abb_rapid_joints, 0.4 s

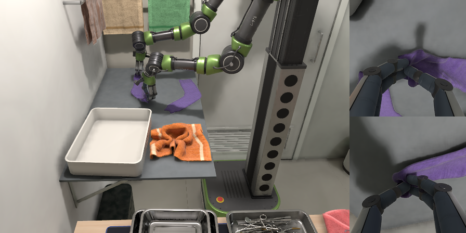R joints -2 28 54 -38 -85 -73, 638 -264 62, 11 3 -99, 15 99 5, 0, tips 0 -4 141, 12 6 144, -12 8 144. L joints -15 12 77 30 -56 132, 568 34 60, 3 -4 -100, 59 -80 5, 0, tips 0 2 139, 12 -7 144, -12 -8 144. Torso joints 845. Base. Camera 465 1296 781, -2 -83 -56, -100 3 -1
T_ROB_R: MoveAbsJ [-2.0,27.7,54.3,-37.6,-85.5,-72.9], vmax, fine, tool0;
T_ROB_R: g_MoveTo 0.0;
T_ROB_R: Set_thumb [0.0,-4.3,140.8];
T_ROB_R: Set_index [11.5,6.4,144.0];
T_ROB_R: Set_middle [-11.5,7.9,144.5];
T_ROB_L: MoveAbsJ [-15.5,11.7,76.7,30.2,-56.3,132.0], vmax, fine, tool0;
T_ROB_L: g_MoveTo 0.0;
T_ROB_L: Set_thumb [0.0,2.1,139.0];
T_ROB_L: Set_index [11.5,-6.8,143.9];
T_ROB_L: Set_middle [-11.5,-7.7,143.9];
Set_torso [845.0];
Set_base [0.0,0.0,0.0];

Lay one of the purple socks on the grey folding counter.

T_ROB_R: MoveAbsJ [-2.0,27.7,54.4,-37.6,-85.5,-72.9], vmax, fine, tool0;
T_ROB_R: Set_thumb [0.0,1.7,138.8];
T_ROB_R: Set_index [11.5,1.4,141.9];
T_ROB_R: Set_middle [-11.5,0.9,141.5];
T_ROB_L: MoveAbsJ [-15.4,11.7,77.0,30.1,-56.5,132.0], vmax, fine, tool0;
T_ROB_L: Set_thumb [0.0,-14.9,128.7];
T_ROB_L: Set_index [11.5,11.0,134.6];
T_ROB_L: Set_middle [-11.5,10.9,134.5];
Set_base [0.2,-0.1,0.0];
